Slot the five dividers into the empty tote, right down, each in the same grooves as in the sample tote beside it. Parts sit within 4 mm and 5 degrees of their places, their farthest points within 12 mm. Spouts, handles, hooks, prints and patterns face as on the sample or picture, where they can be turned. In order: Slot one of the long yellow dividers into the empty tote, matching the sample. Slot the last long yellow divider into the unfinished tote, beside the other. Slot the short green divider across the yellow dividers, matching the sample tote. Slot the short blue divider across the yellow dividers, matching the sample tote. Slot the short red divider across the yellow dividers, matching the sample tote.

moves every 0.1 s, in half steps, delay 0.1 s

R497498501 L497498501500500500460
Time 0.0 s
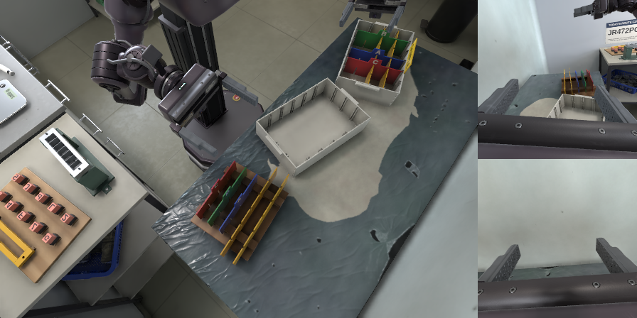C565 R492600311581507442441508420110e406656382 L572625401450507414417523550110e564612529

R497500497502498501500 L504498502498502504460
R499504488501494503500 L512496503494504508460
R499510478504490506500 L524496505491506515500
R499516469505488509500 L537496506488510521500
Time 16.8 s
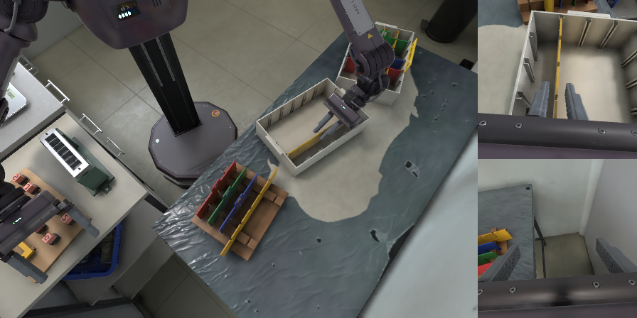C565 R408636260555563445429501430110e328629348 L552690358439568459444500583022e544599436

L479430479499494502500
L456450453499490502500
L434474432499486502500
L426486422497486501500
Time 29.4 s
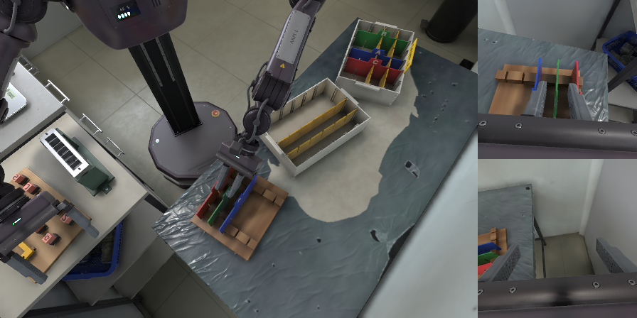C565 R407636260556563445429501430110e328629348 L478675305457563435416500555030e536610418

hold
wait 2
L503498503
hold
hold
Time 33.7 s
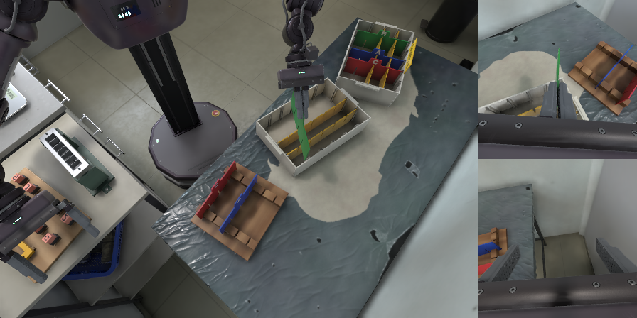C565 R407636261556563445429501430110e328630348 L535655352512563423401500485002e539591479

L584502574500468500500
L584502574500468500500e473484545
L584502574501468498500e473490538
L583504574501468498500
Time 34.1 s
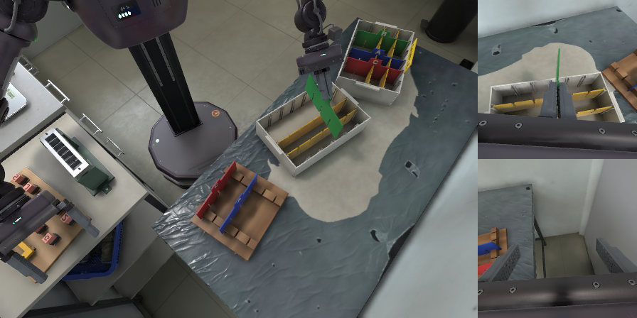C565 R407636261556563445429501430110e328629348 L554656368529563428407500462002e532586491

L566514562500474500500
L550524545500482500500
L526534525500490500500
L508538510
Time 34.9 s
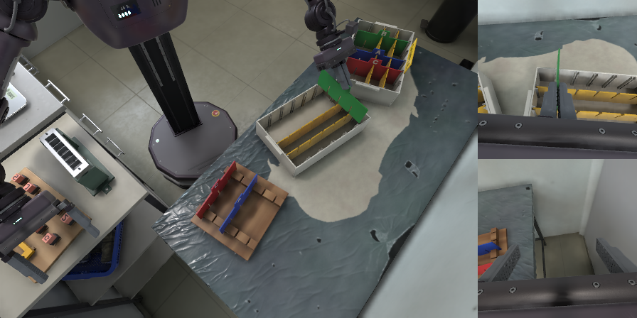C565 R408636260555563445429501430110e328629348 L571664383544563436417500444002e529584494

hold
hold
L496498498
hold
hold
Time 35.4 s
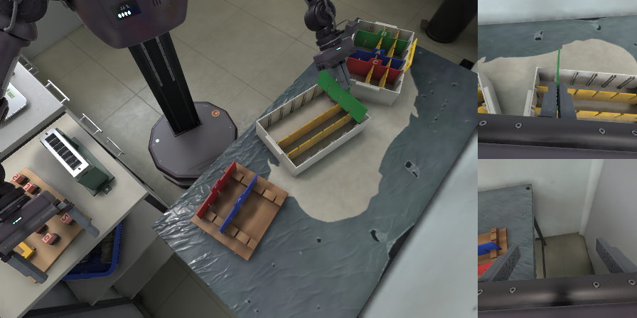C565 R408636261555563445429501430110e328629348 L570664382544563436417500444002e529584494

hold
L499502502504500502500
L499506502505500503500
L500508500504500502500
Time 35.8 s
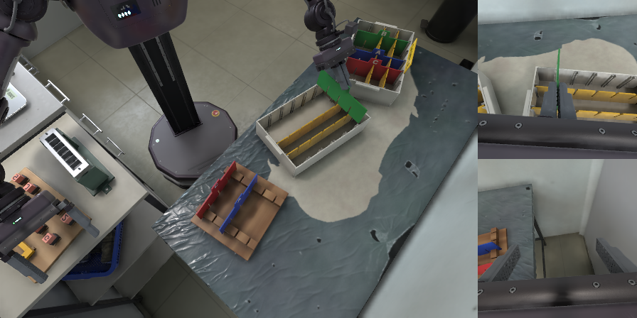C565 R407636261555563445429501430110e328629348 L570664382543564436417500444002e530584494

L500510500
L501508498
L502506496
L500504500498500499500
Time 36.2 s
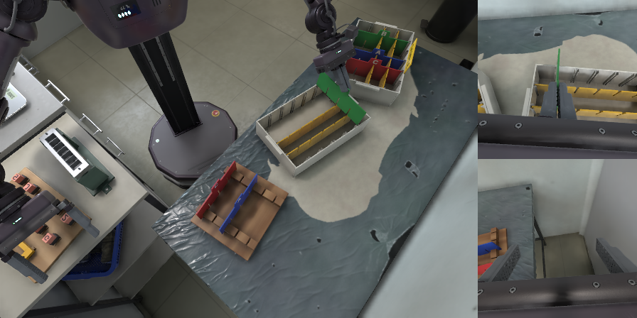C565 R408636261555563445429501430110e328629348 L571667381543565437417500444002e531585492

L498506504496500498500
L497508505496500498500
L496510505496500498500
hold
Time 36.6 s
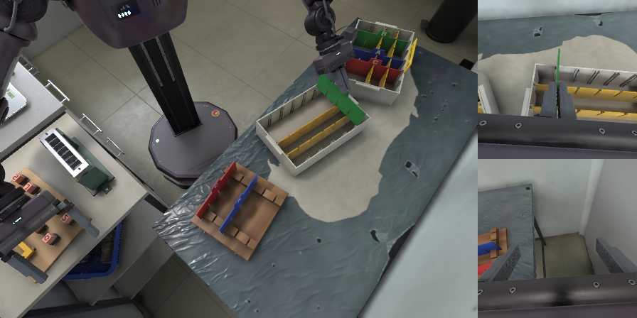C565 R407636261555563445429501430110e328629348 L570668382543564436417500444002e531585492

hold
hold
L499520502
L499538502
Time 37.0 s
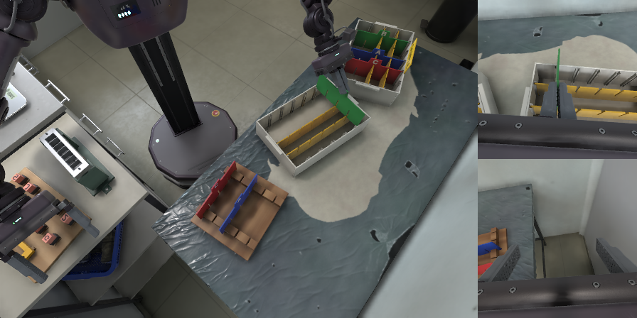C565 R407636261555563445429501430110e328629348 L570669382544563436417500444002e532585491

L499552502
L499554502
L499548502
L499540502
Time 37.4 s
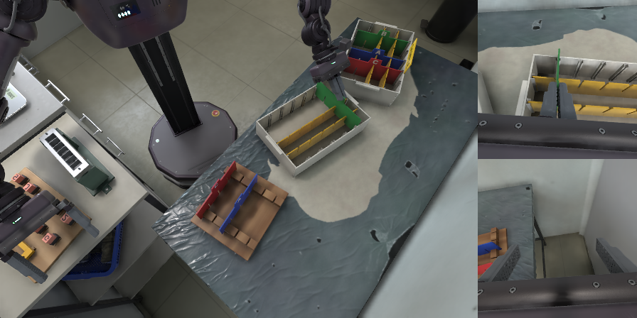C565 R407636260555563445429501430110e328629348 L570680382544563435417500444002e535588486

L498532504502500501500
L498524504
L497514501
hold
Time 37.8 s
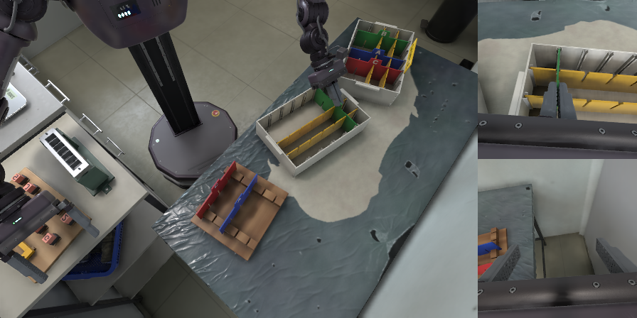C565 R407636260555563445429501430110e328629348 L570685382544563436417500444002e536590484

L499506502
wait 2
L499504502
L499502502500500500528
hold
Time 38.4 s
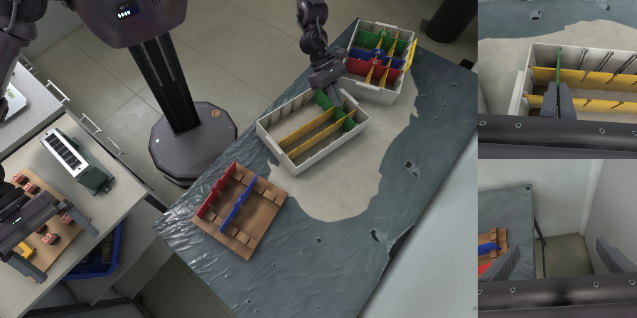C565 R407636260555563445429501430110e328629348 L570685382544563436417500444002e536590484

hold
hold
hold
hold
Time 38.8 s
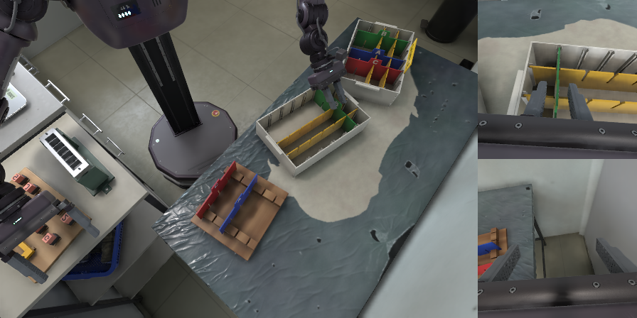C565 R408636260555563445429501430110e328629348 L570686382544563436417500444030e536590484

L498494504
L495474506
L489454506
L467448485500510500500
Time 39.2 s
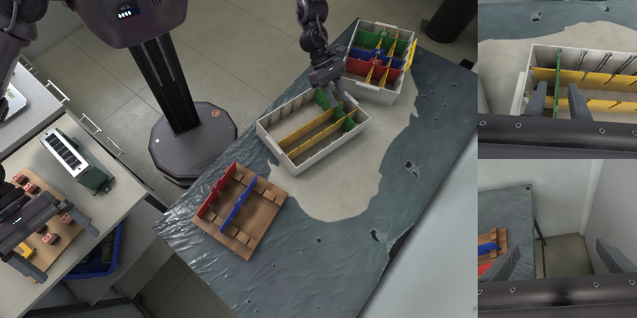C565 R408636260555563445429501430110e328629348 L569681383544563436417500444030e535588487

L446454460500520500500
L432472438500528500500
L424488425500532500500
L422494422500534500500
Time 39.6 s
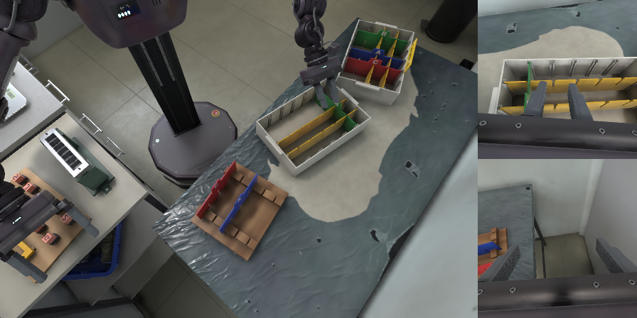C565 R407636260555563445429501430110e328629348 L555674370531563429408500461030e536589485

L422494422500534500500
L423492423498532499500
L421492424500532500500
L421492424500534500500e522524433
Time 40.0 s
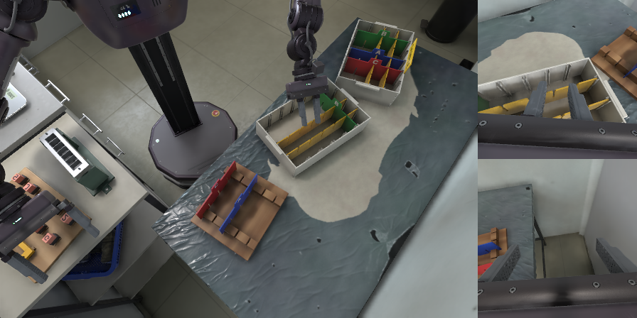C565 R408636260555563445429501430110e328629348 L540673355514563424402500482030e539593477

L423492423500534500500e520520428
L424492425500534500500e516522423
L422494426499534502500e513518420
L422492426499532502500e508518416
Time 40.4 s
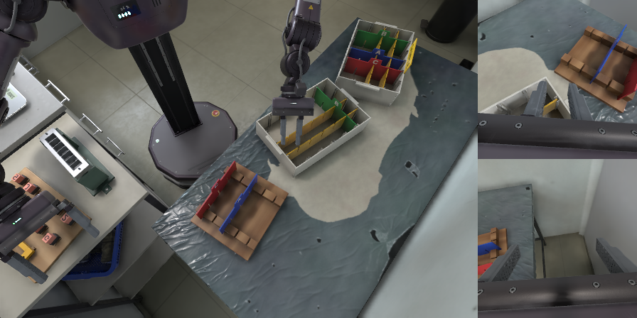C565 R407636260555563445429501430110e328629348 L523672338494563423400500508030e543598462

L422492426500532500500
L422494426500532500500
L424492427500534500500
L423492429500534500500
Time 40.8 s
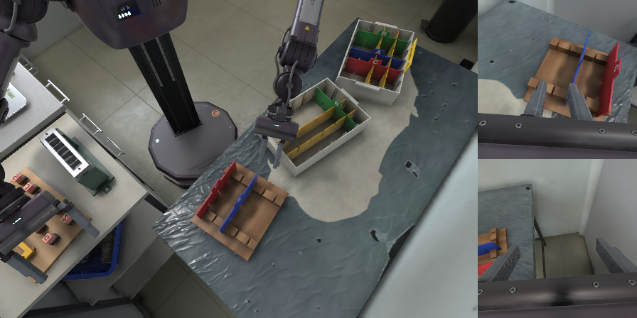C565 R407636260555563445429501430110e328629348 L506671321475563427405500532030e544602444

L426494431498532499500
L435502437498524499500
L447512447500518500500
L464518459
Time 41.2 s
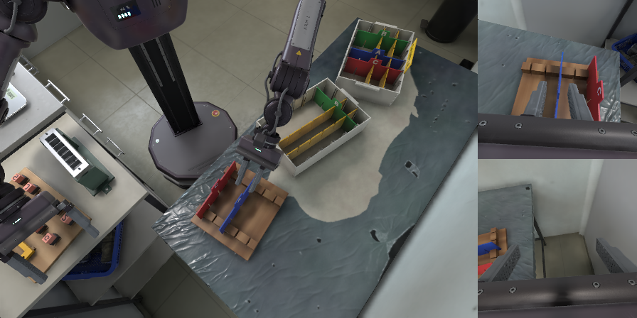C565 R407636260555563445429501430110e328629348 L491671306460563434415500552030e540604424

L478520472
L491514487500500500500
L499504497
hold
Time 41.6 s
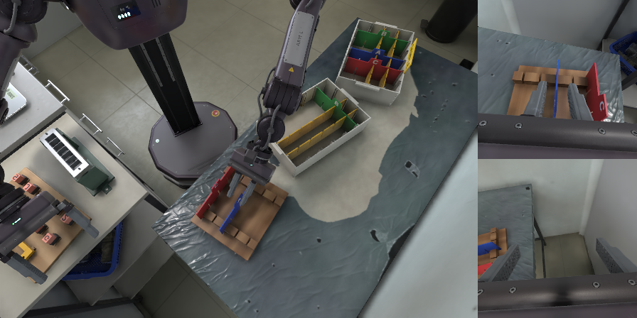C565 R407636260556563445429501430110e328629348 L486675300458563435416500555030e535607415

hold
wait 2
L504500506
hold
hold
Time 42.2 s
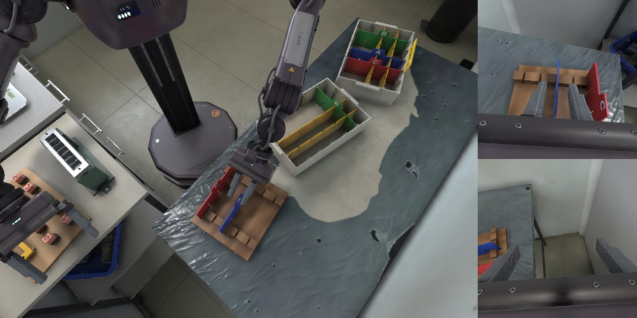C565 R407636260556563445429501430110e328629348 L487675300458563435416500554030e536607415

hold
hold
L499514502
L497530501499502502500
L498536504
